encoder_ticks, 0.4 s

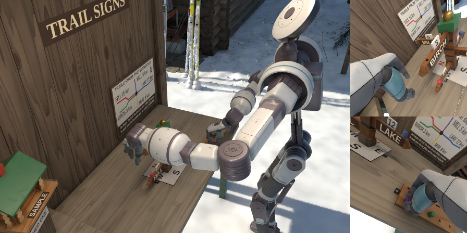R joints 47 37 -89 125 0 -89 89, 409 -9 45, 0 0 -100, 100 -1 0, 2, tips 21 42 153, 24 74 155, 9 54 87. L joints 48 81 -44 94 96 -49 -25, 628 561 287, 0 1 -100, -87 49 0, 22, tips 21 -29 153, 22 -88 155, 9 -55 92. Torso joints 552. Base. Camera -112 1559 1347, 38 -74 -56, -90 -43 -3
2584,2466,1039,3475,2052,1035,3064,2,21,42,153,24,74,155,9,54,87,2591,2968,1548,3121,3142,1486,1765,22,21,-29,153,22,-88,155,9,-55,92,552,0,0,2048

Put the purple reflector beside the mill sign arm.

2603,2466,1057,3508,2081,1007,3042,0,22,55,149,26,62,151,9,54,81,2591,2968,1548,3121,3142,1486,1764,22,22,-28,153,22,-87,155,9,-55,92,552,0,0,2048
